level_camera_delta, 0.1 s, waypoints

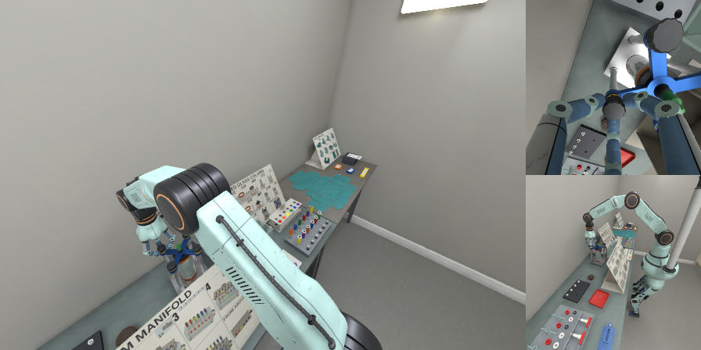R -390 592 421, 0 100 0, 71 0 -70, 26, tips 0 -20 147, 19 11 147, -18 10 148. Base. Camera 804, 0 53 85, 100 0 0

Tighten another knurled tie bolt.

R501500501500504500485t500507496i492495496m510494495 B500500500
